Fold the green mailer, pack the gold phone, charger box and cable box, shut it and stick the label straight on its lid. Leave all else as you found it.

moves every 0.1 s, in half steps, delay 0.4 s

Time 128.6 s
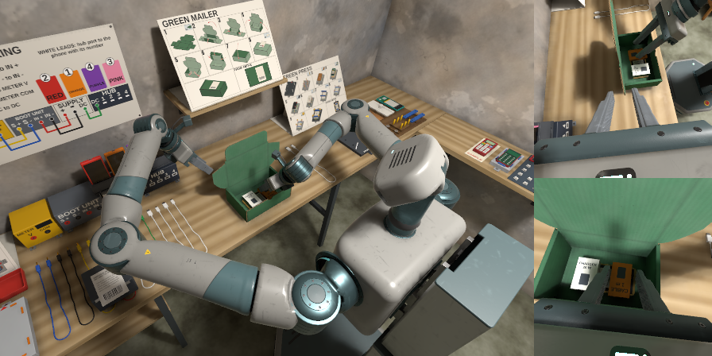C545 R501721460463581547579501561055e583656490 L450683444544585531561497421037e420646340

R565476547467534502500
R568480548468536504496
R568480548468536504500
R570482547468536504496e597506509 L502498499
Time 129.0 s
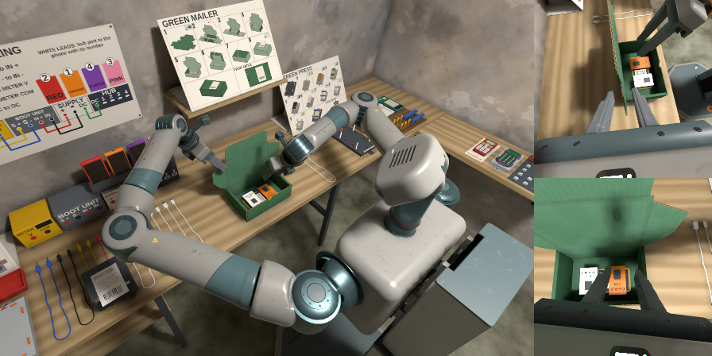C545 R505710463470587538589511545049e590650492 L459687450543585530561497421037e422646347

R570482547467534502500e596502505 L502498499
R568480548467534502496
R564480549465534503500
R558478551468536504497
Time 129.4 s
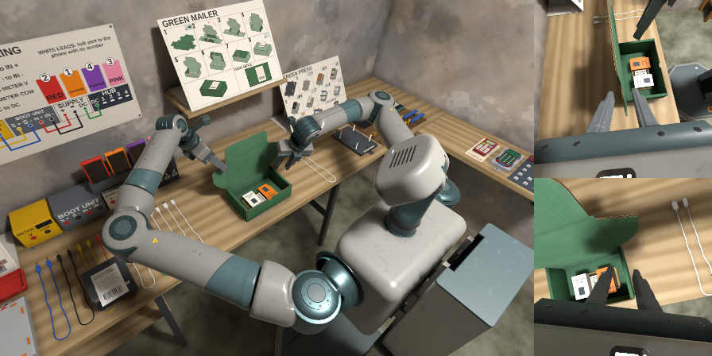C545 R515707470474592529595518527041e606651495 L459687451544585531562497421037e422646347

R544476551468536504500
R526472555468534504496
R504468560468534504500
R486466561467534502496
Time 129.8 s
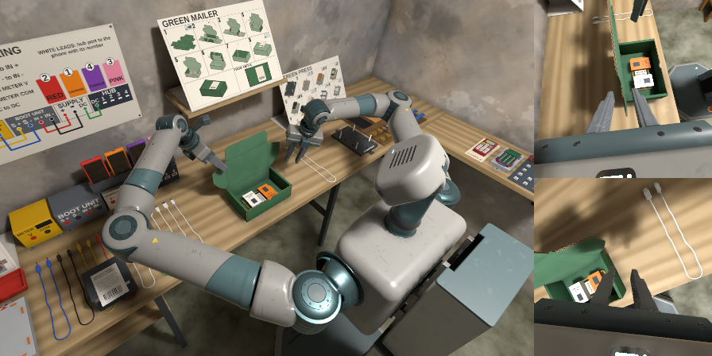C545 R527704479477596514597523501033e622651496 L460687451544585531562497421037e422646347

R474462565467536502500
R468462565467536502496
R466462563468534504500
R465464561470534503496
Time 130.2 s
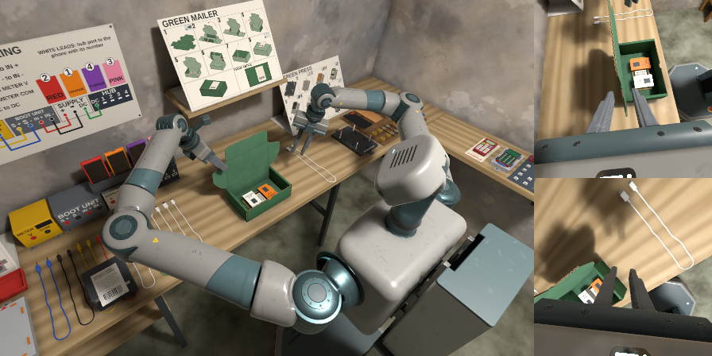C545 R532700488476597500595523477026e631652495 L460687451543585531562497421037e422646347

R463474549470534503500
R463488535470536503496
R459510511468536504500
R457526491468536504500
